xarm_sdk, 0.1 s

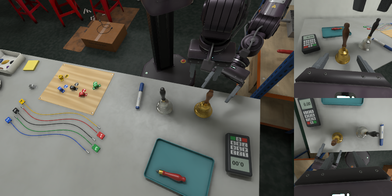R 586 -58 201, 0 0 -100, -52 -85 0, 60. L 603 6 75, 45 -77 -45, -86 -51 0, 91. Camera 837 -256 618, -49 0 -87, 27 95 -15
right.set_servo_cartesian([585.7, -58.3, 201.2, -180.0, -0.1, -31.6])
right.set_gripper_position(465)
left.set_servo_cartesian([603.2, 5.9, 74.7, 179.9, -63.3, -59.6])
left.set_gripper_position(705)

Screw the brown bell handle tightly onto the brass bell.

right.set_servo_cartesian([586.1, -58.4, 200.9, -180.0, -0.1, -31.6])
left.set_servo_cartesian([596.9, 16.9, 82.6, 179.8, -63.2, -59.5])
